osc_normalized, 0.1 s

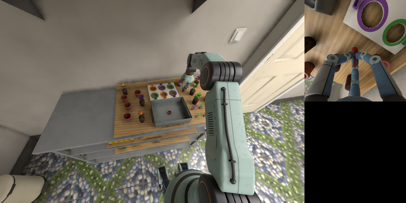R 609 -166 63, 0 0 -100, 100 1 0, 1, tips 0 -11 146, 6 5 146, -6 3 146. Base. Camera 48 198 668, 60 -10 -79, -16 -99 0

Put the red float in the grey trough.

[-0.030, 0.024, 0.093, 0.000, 0.000, 0.000, 1.00, 0.000, 0.000, 0.000, 0.007, -0.006, 0.008, 0.000, 0.000, 0.000, 0.000, 0.000, 0.000]
